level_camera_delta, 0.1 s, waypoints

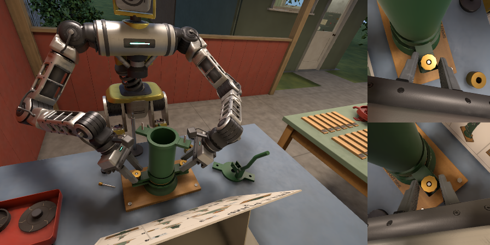R -102 490 376, 56 83 -8, -13 0 -99, 38. L 54 488 434, -56 82 5, 10 0 100, 38. Base. Camera 570, 6 58 81, 99 -11 0

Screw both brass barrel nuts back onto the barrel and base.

R500500498500443499500 L500501501500443501500
